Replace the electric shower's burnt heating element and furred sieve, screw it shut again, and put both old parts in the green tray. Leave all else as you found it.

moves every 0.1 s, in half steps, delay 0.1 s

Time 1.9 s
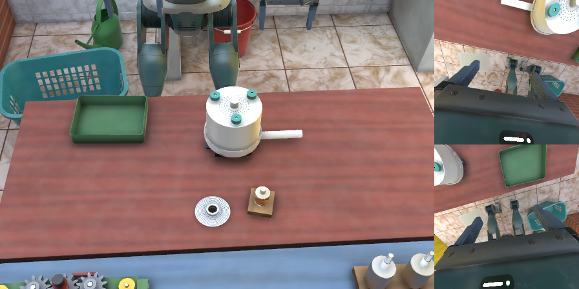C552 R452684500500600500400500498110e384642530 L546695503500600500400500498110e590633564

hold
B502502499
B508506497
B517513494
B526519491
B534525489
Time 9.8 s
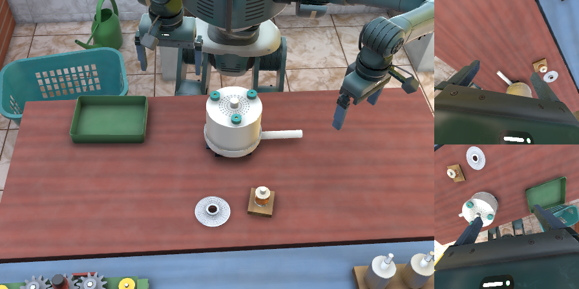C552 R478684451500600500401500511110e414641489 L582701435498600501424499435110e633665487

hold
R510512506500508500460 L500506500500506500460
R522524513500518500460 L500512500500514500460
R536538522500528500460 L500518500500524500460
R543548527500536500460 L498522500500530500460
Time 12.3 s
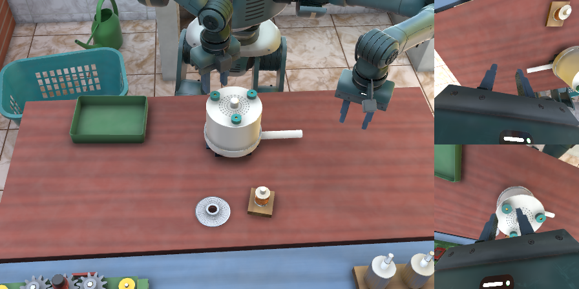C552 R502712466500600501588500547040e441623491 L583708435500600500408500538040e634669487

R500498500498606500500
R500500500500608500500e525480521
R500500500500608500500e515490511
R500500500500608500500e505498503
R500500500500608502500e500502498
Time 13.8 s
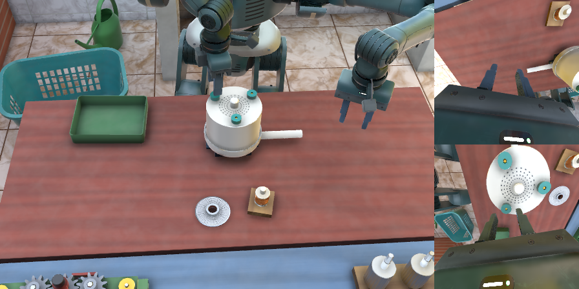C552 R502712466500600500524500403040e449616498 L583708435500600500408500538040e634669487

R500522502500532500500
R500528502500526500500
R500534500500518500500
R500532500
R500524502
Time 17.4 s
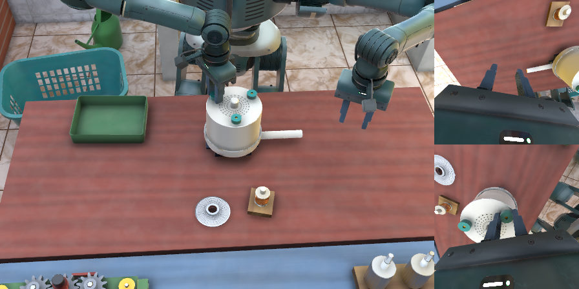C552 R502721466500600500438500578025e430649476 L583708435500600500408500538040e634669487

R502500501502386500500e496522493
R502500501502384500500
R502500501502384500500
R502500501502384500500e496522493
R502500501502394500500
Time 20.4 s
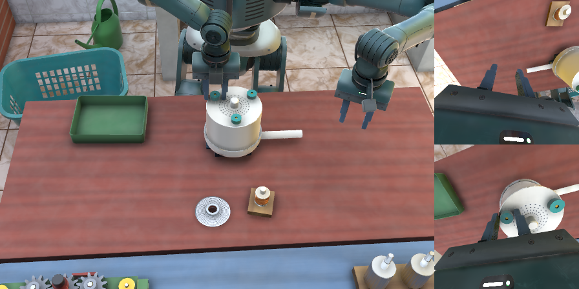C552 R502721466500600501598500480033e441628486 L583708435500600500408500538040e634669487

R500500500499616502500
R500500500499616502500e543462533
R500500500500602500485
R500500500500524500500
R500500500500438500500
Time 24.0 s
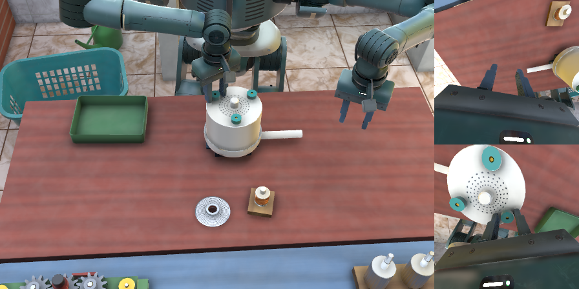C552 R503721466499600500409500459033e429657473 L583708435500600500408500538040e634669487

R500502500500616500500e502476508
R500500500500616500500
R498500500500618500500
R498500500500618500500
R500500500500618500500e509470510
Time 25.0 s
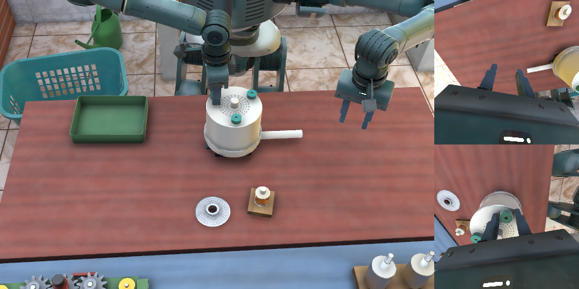C552 R502721466500600500499500600033e431645477 L583708435500600500408500538040e634669487

R500500500500618500500
R500500500500616500500e518466516
R500500500500616502500
R500498500500616502500
R500500500498618500500
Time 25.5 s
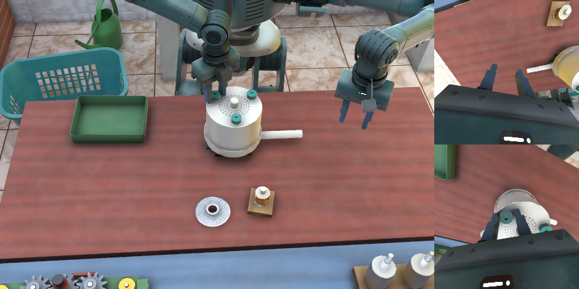C552 R502721466500600501591500542033e437635482 L583708435500600500408500538040e634669487

R500500500498616500500
R500500500500618500500e531460526
R500500500500616500500
R500500500500616502500
R498500500500616502500
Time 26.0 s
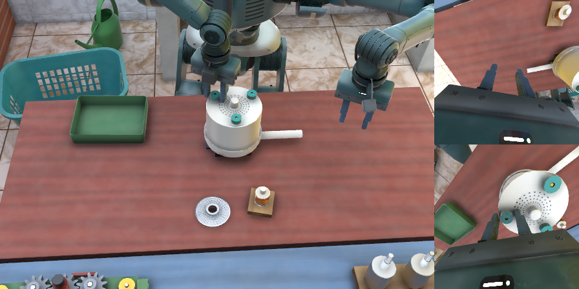C552 R502721466500600500582500443033e444625488 L583708435500600500408500538040e634669487

R500498498498602500485
R500500500500524500500
R500500500500438500500
R500500502502392500500
R500500502502382500500
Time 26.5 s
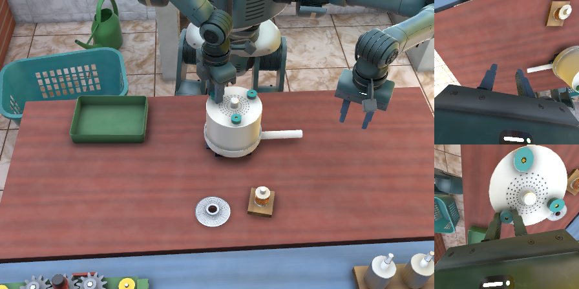C552 R502721466500600500559500420024e446623490 L583708435500600500408500538040e634669487

R500500502502382500493
R500500502500380500500 L500500500
R500500502502384500500e474536477
R500500502502384500500
R500502502501382498500
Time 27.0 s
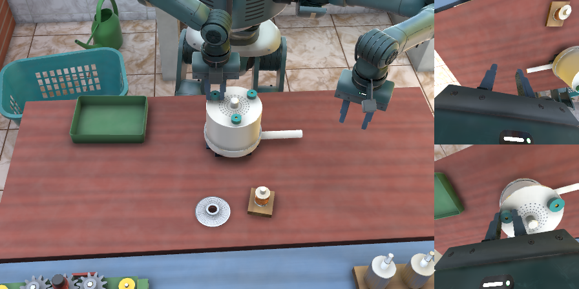C552 R502721466499600500598501522023e437635482 L583708435500600500408500538040e634669487

R502502501501382498500
R502502501502384500500e484532485
R502502501502384500500
R502502501502384500500
R502502501502382500500
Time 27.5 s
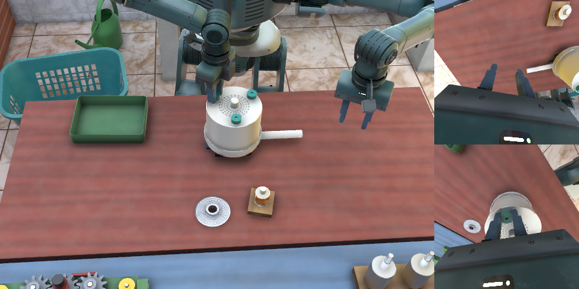C552 R502721466499600499530501595023e432644478 L583708435500600500408500538040e633669487

R502502501502384500500e491532486
R502502501504384499500
R502502501504382499500e493526489
R502502501502382500500
R502502501502382500500
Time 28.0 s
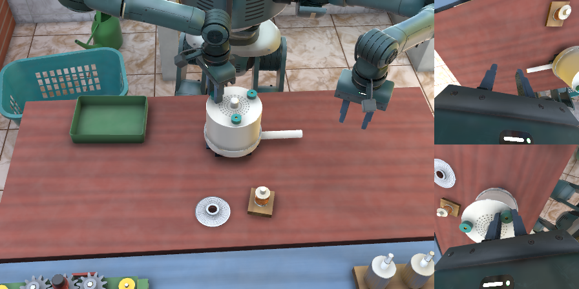C552 R502721466500600499441500581023e430650475 L582708435500600500408500538040e633669487

R502502501502382500500
R502502501502382500500e496524493
R503502503502382500500
R503502503502384500500
R503502503502392500500e499520494
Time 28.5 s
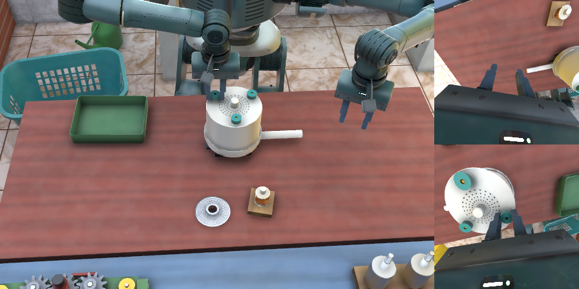C552 R502721466500600499402500479023e428658473 L583708435500600500408500538040e633669487

R502502501502428500500
hold
hold
hold
R502502501502546501510
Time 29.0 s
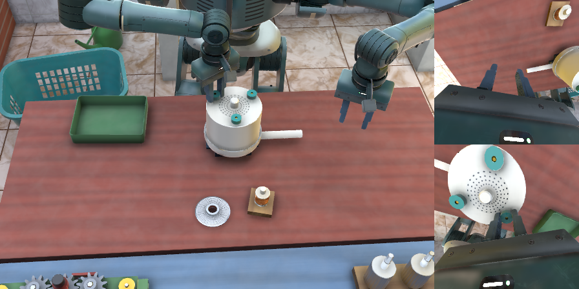C552 R502721466500600499419500441023e428659473 L583708435500600500408500538040e633669487

R500502502502594501500
R500502502500618500500e506474507
R500500500500618500500
R500500502500618500500
R500500500500618500500
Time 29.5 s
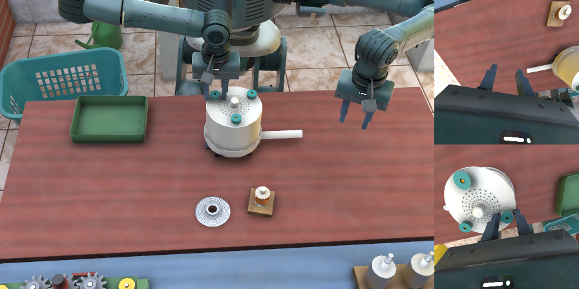C552 R502721466500600500402500520033e429654474 L583708435500600500408500538040e633669487

R500500500500616500500e506472509
R500500500500618500500
R500500500500616502500
R500500500500616502500
R500500500500616500500e509470512
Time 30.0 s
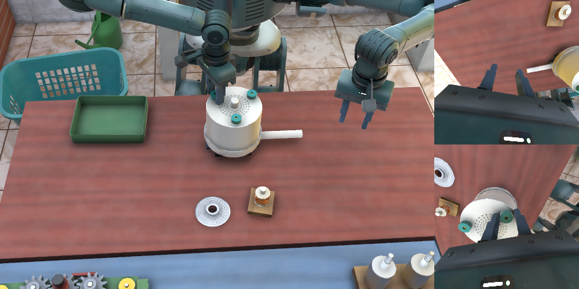C552 R502721466500600501468499595033e431648476 L583708435500600500408500538040e633669487

R500500500498616500500
R500500500498616500500
R500500500500618500500e514466515
R500500500500618500500
R500498500500616502500
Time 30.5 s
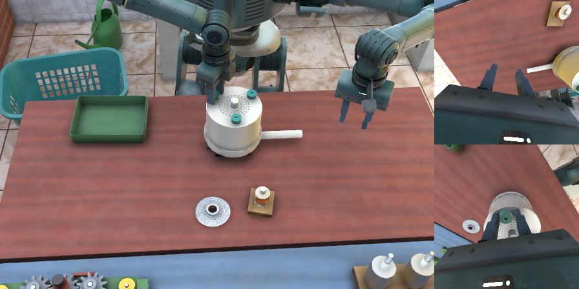C552 R502721466500600500558500582033e433641479 L583708435500600500408500538040e633669487

R500498500500616502500
R500500500500618500500e521462522
R498500500498616500500
R498500500498618500500
R500500500500616502500
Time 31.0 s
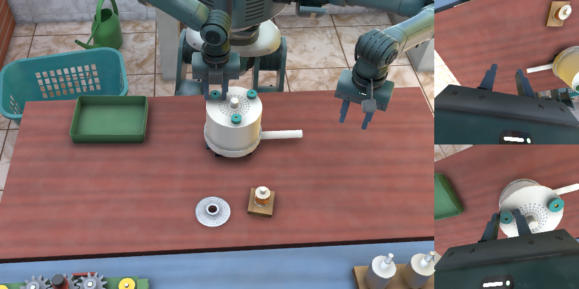C552 R502721466500600500598500481033e440630485 L583708435500600500408500538040e633669487

R500500500500602500485
R500500500500524500500
R500500500500438500500
R500500500502392500500
R500500500500382500500e474536475
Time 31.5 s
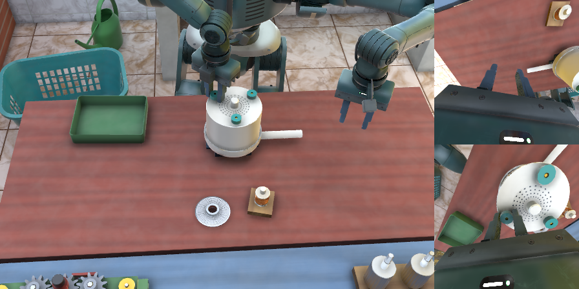C552 R502721466500600500592500460025e440630485 L583708435500600500408500538040e633669487

R500500500500382500491
R500500500502384500500
R502500500502382500500
R502500500502382500500e484532485
R502500500501382498500
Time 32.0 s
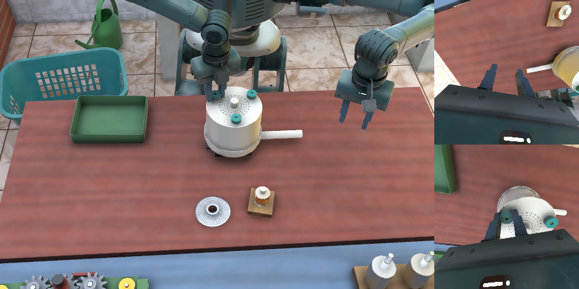C552 R502721466499600500580501560025e434639479 L582708435500600500408500538040e633669487

R502500501501384498500
R502500501501384498500
R502500501501382498500e489530486
R502500501501384498500
R502500501502384500500
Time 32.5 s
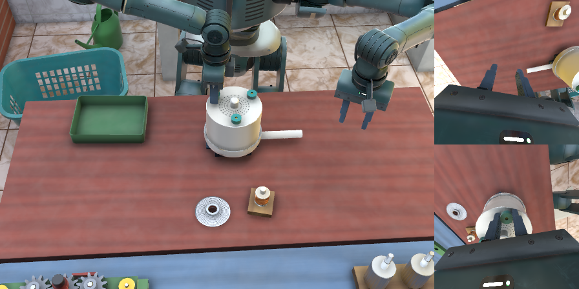C552 R502721466499600499499501600025e431646477 L582708435500600500408500538040e633669487

R503500503502382500500e494526491
R503500503504382499500
R503500503504382499500
R503500503502382500500
R503500503502382500500e498522492
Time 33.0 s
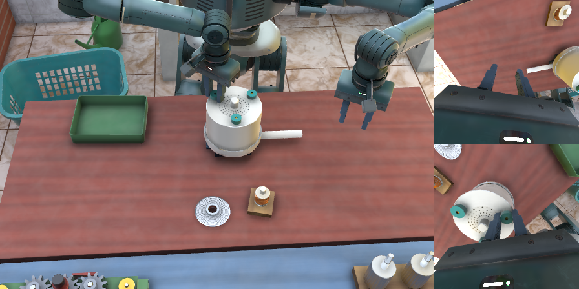C552 R502721466500600500409500540025e429655474 L583708435500600500408500538040e633669487

R503500503502382500500
R503500503502382500500
R501502504502384500500e499522494
R501502504502384500500
R500500502502392500500
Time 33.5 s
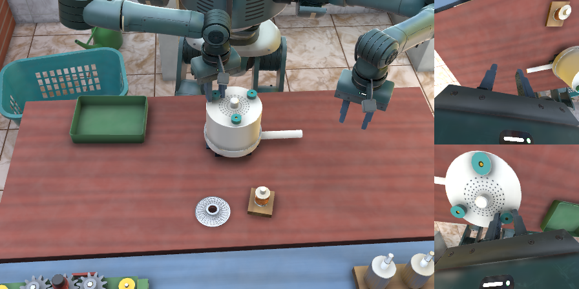C552 R502721466500600500414500450025e428659472 L583708435500600500408500538040e634669487

R500496502500428500500
R500492502500470500500
hold
hold
hold
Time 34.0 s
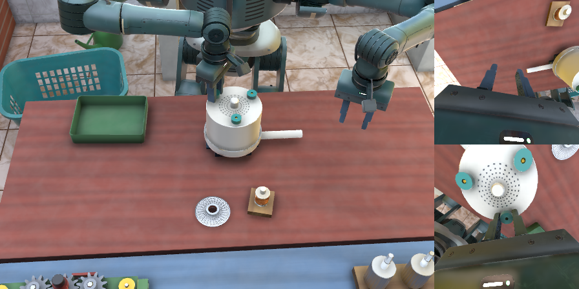C552 R502720466500600500451500413025e428662472 L583708435500600500408500538040e633669487

R496476501e497482507 L480502513500508500500
R489454496502502500500e489472513 L456502524500518500500
R461450484500514500500 L431502539500528500500
R436468470500526500500 L416504546500536500500e477488472
R415492460500534500500 L407506550500540500500e472484467
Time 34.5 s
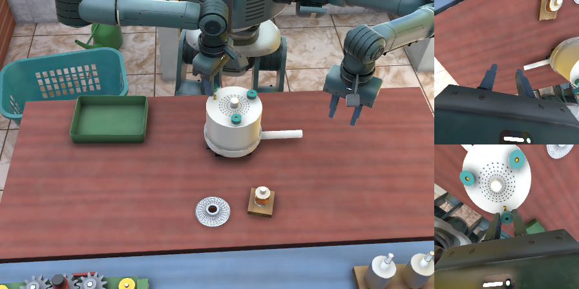C552 R499713465500600500448500415025e425658474 L575709439500600500412500548040e632668484

R409516460500538500500 L407506552500540502500e462484462
R411542461500540500500 L407506552500538502500e455484457
R418562464500538502500 L405506553500540502500
R424574466500538502500 L405504553500540500500
R427576468500538500500 L407504552502540500500
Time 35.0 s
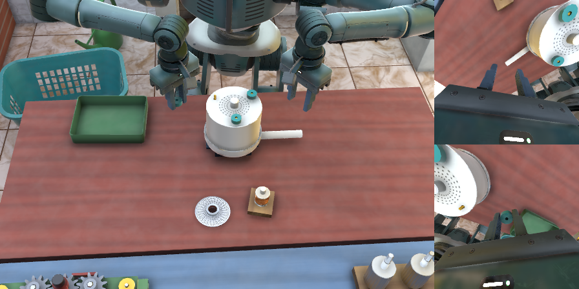C552 R477719455500600501423501436025e408663484 L551710453500600499435500576040e622664474

R429576467498538500500 L409506552502538500500
R429578469498536500500 L413506549500536502500e425484458
R429578469500536500500 L431504539500528502500
R427578470500536500500 L453502527500520502500
R429576467498536500500 L476502512500510500500
